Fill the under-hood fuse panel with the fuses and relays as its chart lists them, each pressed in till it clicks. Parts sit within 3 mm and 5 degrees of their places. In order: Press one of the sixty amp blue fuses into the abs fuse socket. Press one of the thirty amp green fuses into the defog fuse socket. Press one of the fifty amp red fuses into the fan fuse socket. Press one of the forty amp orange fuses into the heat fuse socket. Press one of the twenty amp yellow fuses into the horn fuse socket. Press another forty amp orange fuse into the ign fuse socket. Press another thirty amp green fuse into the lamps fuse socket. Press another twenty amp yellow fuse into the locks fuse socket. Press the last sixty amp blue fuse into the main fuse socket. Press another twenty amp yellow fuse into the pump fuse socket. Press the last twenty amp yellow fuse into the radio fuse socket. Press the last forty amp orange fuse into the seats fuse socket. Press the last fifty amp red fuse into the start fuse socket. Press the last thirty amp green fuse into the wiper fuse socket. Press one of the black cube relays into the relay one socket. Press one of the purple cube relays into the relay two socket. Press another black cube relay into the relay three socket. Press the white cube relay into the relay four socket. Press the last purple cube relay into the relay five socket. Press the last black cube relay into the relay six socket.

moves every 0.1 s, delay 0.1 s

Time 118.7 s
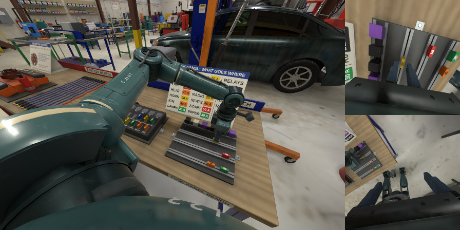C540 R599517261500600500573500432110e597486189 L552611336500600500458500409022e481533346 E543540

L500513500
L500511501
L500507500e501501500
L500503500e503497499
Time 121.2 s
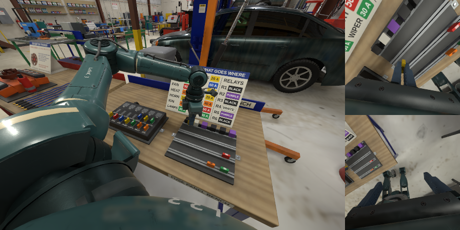C540 R599517261500600500573500432110e597486189 L517597350500600500512500401008e443529345 E543540

L449500519500483500500e451511485
L449500519500483501500
L449500519500483501500
L449500519500483501500
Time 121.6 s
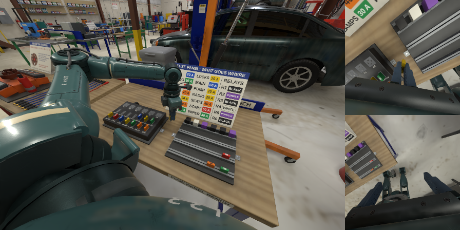C540 R599518261500600500573500432110e597486189 L496598358500600500537500407008e423535338 E543540

L449500520500482501500
L449500520500482501500
L449500520501483501500
L449500519501483500500
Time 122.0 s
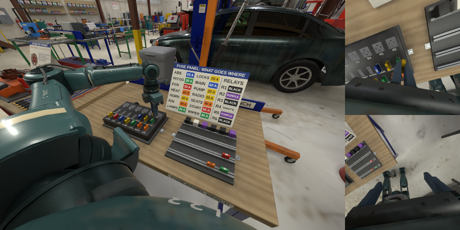C540 R599517261500600500573500432110e597486189 L474598367500600500559500419008e409544329 E543540

L449500519500483500500
L452501518500483501500
L458504516500482501500e490513486
L466507513500482501500e493511490
